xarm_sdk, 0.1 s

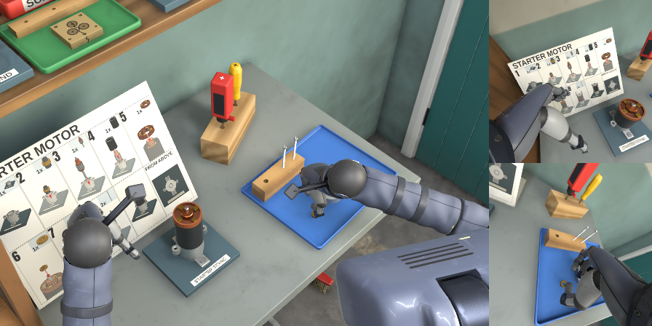R 571 -245 60, 0 0 -100, 97 -23 0, 15, tips 17 25 106, 18 66 106, 6 43 73, -10 40 65, -21 40 59. L 595 182 208, 9 -38 -92, -97 -24 0, 96, tips 15 12 123, 21 -106 124, 4 -106 125, -13 -107 122, -28 -104 102. Base. Camera -82 304 1145, 57 -33 -75, -49 -87 1
right.set_servo_cartesian([571.1, -244.9, 59.6, -179.8, 0.0, 76.8])
right.set_gripper_position(132)
right.move_thumb(16.9, 24.6, 105.6)
right.move_index(17.5, 66.1, 106.4)
right.move_middle(6.5, 43.0, 73.4)
right.move_ring(-9.7, 40.4, 65.1)
right.move_little(-21.5, 39.6, 58.8)
left.set_servo_cartesian([595.2, 181.7, 207.6, -180.0, -23.1, -76.2])
left.set_gripper_position(850)
left.move_thumb(15.1, 12.0, 123.1)
left.move_index(21.1, -105.7, 124.2)
left.move_middle(4.0, -106.2, 125.3)
left.move_ring(-12.5, -106.9, 121.5)
left.move_little(-28.1, -104.4, 102.2)
base.move(0.0, 0.0, 0.0)

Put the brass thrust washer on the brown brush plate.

right.set_servo_cartesian([568.5, -262.6, 35.9, -179.9, -0.1, 74.1])
right.set_gripper_position(128)
right.move_thumb(16.9, 25.4, 106.2)
right.move_index(17.2, 66.4, 107.2)
right.move_middle(6.4, 44.0, 73.7)
right.move_ring(-9.7, 40.3, 65.0)
right.move_little(-20.8, 39.6, 58.9)
left.set_servo_cartesian([595.4, 181.9, 207.5, -180.0, -23.1, -76.2])
